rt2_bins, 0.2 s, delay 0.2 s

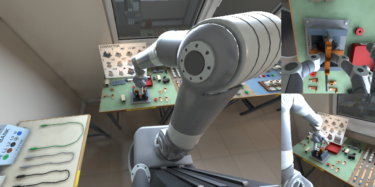R 455 130 102, 7 1 -100, 100 5 7, 6, tips 0 -17 175, 30 94 176, 0 12 177, -30 96 176. Base. Head -3 56. Camera 11 152 703, 56 -3 -83, -6 -100 0

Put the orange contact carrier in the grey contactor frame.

0 128 128 125 128 128 128 255 128 128 128 128 128 128 128 128 128 128 128 128 128 128 128 128 128
